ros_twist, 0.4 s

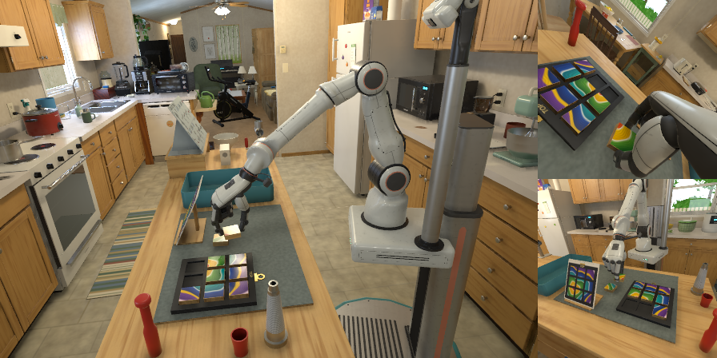R 603 188 86, 1 -6 -100, 90 44 -2, 32, tips 21 30 176, 22 102 178, 9 64 89, -14 60 80, -31 59 73. Base. Camera 264 1161 694, 18 -91 -38, -98 -18 -5

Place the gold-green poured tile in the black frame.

twist: {linear: {x: 0.053, y: 0.085, z: -0.002}, angular: {x: 0.00, y: -0.03, z: 0.82}}
gripper: {position: 0.017}
thumb: {thumb_x: 0.000, thumb_y: 0.000, thumb_z: 0.000}
index: {index_x: 0.000, index_y: 0.000, index_z: 0.000}
middle: {middle_x: 0.000, middle_y: 0.000, middle_z: 0.000}
ring: {ring_x: 0.000, ring_y: 0.000, ring_z: 0.000}
little: {little_x: 0.000, little_y: 0.000, little_z: 0.000}
cmd_vel: {linear: {x: 0.000, y: 0.000}, angular: {z: 0.000}}
